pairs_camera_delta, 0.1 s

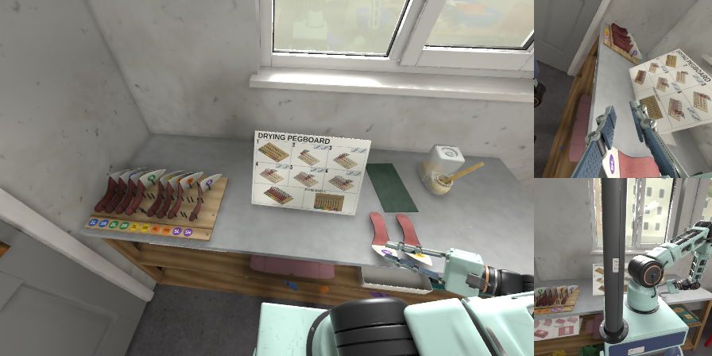R 370 218 638, -78 -12 61, 4 -99 -15, 28. Base. Head 6 49. Camera 761, 0 -66 -75

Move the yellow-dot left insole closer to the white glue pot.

position x=+0 y=+0 z=+0 | base forward=+1 left=-33 turn_left=+0.0 | head pan=-0.2 tilt=-0.1
